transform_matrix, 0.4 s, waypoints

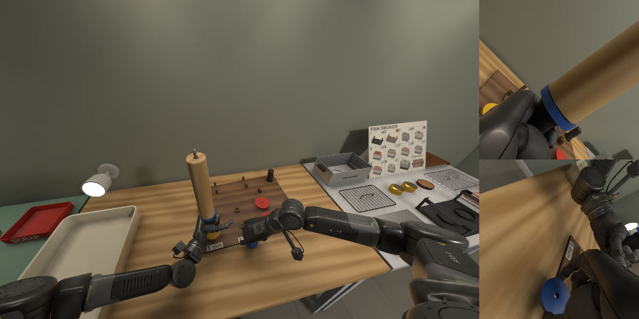R 363 -147 38, 28 0 -96, 3 100 1, 31, tips 15 15 124, 16 77 126, 6 45 63, -10 43 56, -22 42 51. L 448 -64 131, 27 -96 7, -96 -27 -2, 12, tips 7 -4 123, 20 -28 77, 5 -33 71, -9 -31 67, -19 -30 65. Base. Head -15 36. Camera 80 -24 647, 78 -21 -59, -26 -97 0
right matrix: -0.960 0.028 0.280 0.363 0.029 1.000 -0.003 -0.147 -0.280 0.005 -0.960 0.038; gripper: 0.031; thumb: 0.015 0.015 0.124; index: 0.016 0.077 0.126; middle: 0.006 0.045 0.063; ring: -0.010 0.043 0.056; little: -0.022 0.042 0.051
left matrix: -0.036 -0.963 0.265 0.448 0.058 -0.267 -0.962 -0.064 0.998 -0.019 0.066 0.131; gripper: 0.012; thumb: 0.007 -0.004 0.123; index: 0.020 -0.028 0.077; middle: 0.005 -0.033 0.071; ring: -0.009 -0.031 0.067; little: -0.019 -0.030 0.065
base: 0.000 0.000 0.000
head: -0.260 0.628

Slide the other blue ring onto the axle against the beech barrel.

right matrix: -0.960 0.028 0.279 0.376 0.029 1.000 0.000 -0.255 -0.279 0.009 -0.960 0.104; gripper: 0.016; thumb: 0.016 0.034 0.121; index: 0.017 0.059 0.123; little: -0.021 0.041 0.052
left matrix: -0.036 -0.963 0.265 0.448 0.048 -0.267 -0.963 -0.064 0.998 -0.022 0.055 0.132; gripper: 0.013; thumb: 0.006 -0.004 0.123; index: 0.020 -0.028 0.078; middle: 0.005 -0.034 0.068; ring: -0.010 -0.031 0.065; little: -0.017 -0.030 0.063
